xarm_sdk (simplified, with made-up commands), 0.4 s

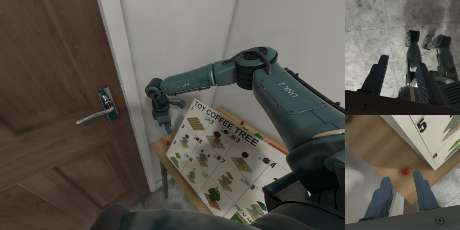R 505 -173 116, -7 -20 -98, -95 31 0, 33. L 285 269 500, 0 -1 -100, -7 -100 1, 42. Base. Camera 108 -31 554, 71 -28 -65, -37 -93 0
right.set_servo_cartesian([505.2, -172.9, 116.1, 180.0, -12.2, -108.1])
right.set_gripper_position(252)
left.set_servo_cartesian([284.5, 268.6, 499.7, 179.5, -0.1, -3.9])
left.set_gripper_position(321)
base.move(0.0, 0.0, 0.0)

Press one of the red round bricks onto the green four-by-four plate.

right.set_servo_cartesian([504.5, -167.3, 71.2, 180.6, -12.1, -107.8])
left.set_servo_cartesian([284.5, 268.7, 499.6, 179.5, 0.0, -3.9])
base.move(-0.1, 0.0, 0.0)
